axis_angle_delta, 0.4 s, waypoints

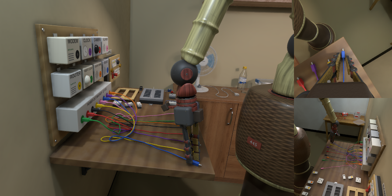R 493 -3 26, -11 16 -98, 85 53 -1, 18. Base. Camera 859 451 405, -38 -87 -31, -92 38 4

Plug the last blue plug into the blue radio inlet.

position: 0.0 0.0 -0.4; rotation: 0.98 0.18 -0.05 0.4; gripper: 0.0
base: 0.0 0.0 0.0
